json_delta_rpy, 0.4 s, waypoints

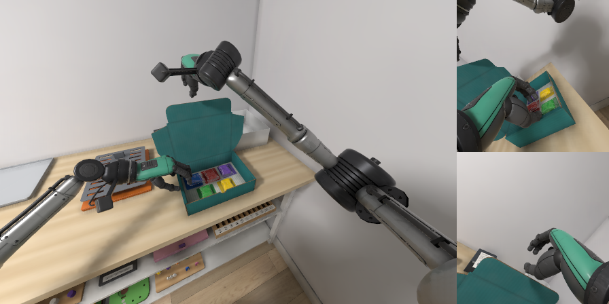R 651 57 349, 60 22 -77, 73 26 64, 26, tips 15 26 125, 24 67 126, 6 67 125, -10 40 66, -21 39 59. L 481 98 105, 17 -43 -88, -32 82 -47, 26, tips 15 -26 125, 24 -67 125, 6 -68 126, -10 -40 66, -21 -39 60. Base. Head -6 30. Camera 150 -9 480, 79 -9 -61, -10 -99 1

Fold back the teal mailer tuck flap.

{"right": {"position": {"x": -16.1, "y": 2.2, "z": -19.6}, "rotation": {"roll": -0.1, "pitch": -0.7, "yaw": -0.6}, "thumb": {"thumb_x": 0.0, "thumb_y": 0.1, "thumb_z": 0.0}, "index": {"index_x": 0.0, "index_y": -0.1, "index_z": 0.0}, "middle": {"middle_x": 0.0, "middle_y": 0.2, "middle_z": 0.1}, "ring": {"ring_x": -0.4, "ring_y": 0.6, "ring_z": -0.5}, "little": {"little_x": 0.2, "little_y": 0.0, "little_z": -0.2}}, "left": {"position": {"x": 0.4, "y": 4.0, "z": -16.6}, "thumb": {"thumb_x": 0.2, "thumb_y": 0.2, "thumb_z": -0.8}, "index": {"index_x": 0.0, "index_y": -0.4, "index_z": 0.0}, "middle": {"middle_x": 0.0, "middle_y": 0.1, "middle_z": 0.0}, "ring": {"ring_x": 0.0, "ring_y": 0.0, "ring_z": 0.1}, "little": {"little_x": 0.2, "little_y": 0.0, "little_z": 0.1}}, "head": {"pan": 0.1, "tilt": 0.0}}
